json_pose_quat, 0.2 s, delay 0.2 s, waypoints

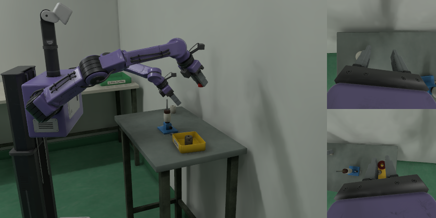R 728 -120 1154, 53 38 -76, 58 -81 0, 23. L 638 347 931, 61 10 -79, 17 -99 1, 58. Base. Camera 567 -1525 1485, -1 95 -30, 100 0 -2
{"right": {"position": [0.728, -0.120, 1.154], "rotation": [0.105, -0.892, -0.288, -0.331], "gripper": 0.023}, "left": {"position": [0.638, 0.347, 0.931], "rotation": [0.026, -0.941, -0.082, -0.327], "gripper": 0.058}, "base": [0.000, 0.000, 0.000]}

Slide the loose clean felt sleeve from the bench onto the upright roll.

{"right": {"position": [0.728, -0.119, 1.154], "rotation": [0.104, -0.894, -0.288, -0.327], "gripper": 0.000}, "left": {"position": [0.616, 0.409, 0.918], "rotation": [0.043, -0.937, -0.130, -0.321]}, "base": [0.000, 0.000, -0.001]}
